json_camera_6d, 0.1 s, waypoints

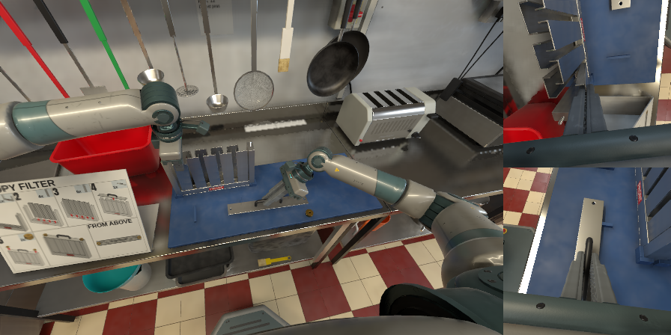R 57 127 766, -62 59 52, -17 -74 65, 11. L -229 -3 641, -15 50 85, 18 86 -47, 1. Base. Head -12 49. Camera 708, 0 -66 -75
{"right": {"position": [0.057, 0.127, 0.766], "rotation": [-0.768, -0.309, -0.561, -0.174, -0.743, 0.647], "gripper": 0.011}, "left": {"position": [-0.229, -0.003, 0.641], "rotation": [0.972, -0.086, 0.220, 0.183, 0.862, -0.473], "gripper": 0.001}, "base": [0.000, 0.000, 0.000], "head": [-0.202, 0.851]}

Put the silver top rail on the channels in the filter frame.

{"right": {"position": [0.057, 0.127, 0.766], "rotation": [-0.766, -0.321, -0.557, -0.160, -0.744, 0.648], "gripper": 0.000}, "left": {"position": [-0.253, -0.023, 0.663], "rotation": [0.980, -0.143, 0.138, 0.198, 0.756, -0.624], "gripper": 0.000}, "base": [0.000, 0.000, 0.000], "head": [-0.199, 0.851]}
